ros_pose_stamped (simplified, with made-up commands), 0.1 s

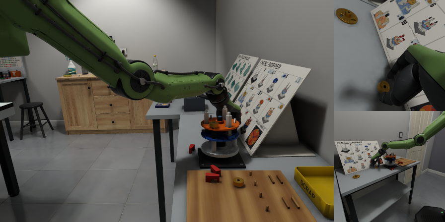R 702 -142 30, 1 -7 -100, 99 13 0, 19, tips 15 23 125, 15 71 126, 7 43 73, -10 40 66. Base. Camera 55 -676 352, 56 78 -27, 81 -59 -5
pose: {position: {x: 0.7020, y: -0.1425, z: 0.0296}, orientation: {x: 0.660, y: 0.751, z: -0.023, w: 0.026}}
gripper: {position: 0.0190}
thumb: {thumb_x: 0.0147, thumb_y: 0.0231, thumb_z: 0.1247}
index: {index_x: 0.0152, index_y: 0.0709, index_z: 0.1257}
middle: {middle_x: 0.0067, middle_y: 0.0434, middle_z: 0.0734}
ring: {ring_x: -0.0100, ring_y: 0.0402, ring_z: 0.0656}
base: {forward: 0.0000, left: 0.0000, turn_left: 0.000}

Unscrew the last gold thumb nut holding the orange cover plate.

pose: {position: {x: 0.7011, y: -0.1425, z: 0.0579}, orientation: {x: 0.660, y: 0.751, z: -0.024, w: 0.025}}
thumb: {thumb_x: 0.0149, thumb_y: 0.0237, thumb_z: 0.1247}
index: {index_x: 0.0152, index_y: 0.0706, index_z: 0.1257}
middle: {middle_x: 0.0067, middle_y: 0.0435, middle_z: 0.0736}
ring: {ring_x: -0.0100, ring_y: 0.0403, ring_z: 0.0654}
base: {forward: -0.0001, left: 0.0000, turn_left: 0.000}
